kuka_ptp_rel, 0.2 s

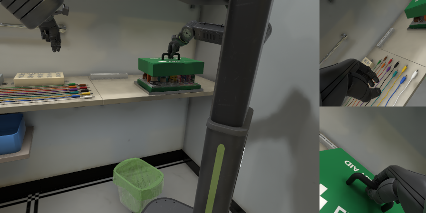R joints -43 14 26 132 0 -50 38, 299 -425 971, 22 -13 -97, 77 -59 25, 0, tips 14 41 102, 20 43 105, 5 34 101, -8 36 47, -18 35 42. L joints 38 32 -45 95 54 -65 -9, 539 98 1013, 0 0 -100, -64 77 0, 9, tips 13 -28 104, 20 -50 105, 5 -50 105, -8 -34 55, -18 -33 50. Torso joints 891. Base. Camera -168 627 1107, 41 -84 -35, -89 -46 7

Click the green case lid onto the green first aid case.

R: PTP_REL {A1 0.49, A2 -0.48, A3 -1.09, A4 -2.35, A5 -1.47, A6 2.12, A7 0.52}
L: PTP_REL {A1 0.06, A2 -0.01, A3 0.00, A4 0.01, A5 0.02, A6 -0.07, A7 0.03}
L: GRIP(9.5)
